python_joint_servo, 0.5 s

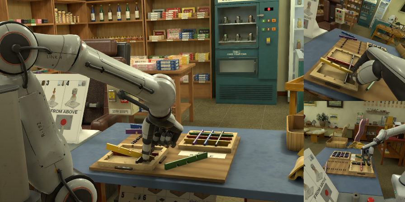R joints 24 -21 138 33 53 -65, 454 -2 48, -1 33 -94, 100 7 1, 0, tips 21 55 177, 23 78 178, 8 60 89, -15 61 80, -31 59 72. Torso joints 320. Base. Camera -547 -558 464, 86 46 -21, 46 -89 -5
arm.servo_j([0.416, -0.373, 2.408, 0.581, 0.925, -1.126])
arm.gripper.move(0.000)
arm.move_thumb(0.021, 0.055, 0.177)
arm.move_index(0.023, 0.078, 0.178)
arm.move_middle(0.008, 0.060, 0.089)
arm.move_ring(-0.015, 0.061, 0.080)
arm.move_little(-0.031, 0.059, 0.072)
torso.move(0.320)
base.move(0.000, 0.000, 0.000)

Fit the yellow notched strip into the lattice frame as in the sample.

arm.servo_j([0.413, -0.367, 2.418, 0.595, 0.908, -1.135])
arm.gripper.move(0.001)
arm.move_thumb(0.022, 0.069, 0.173)
arm.move_index(0.025, 0.066, 0.174)
arm.move_middle(0.008, 0.060, 0.088)
arm.move_ring(-0.014, 0.061, 0.079)
arm.move_little(-0.030, 0.059, 0.073)
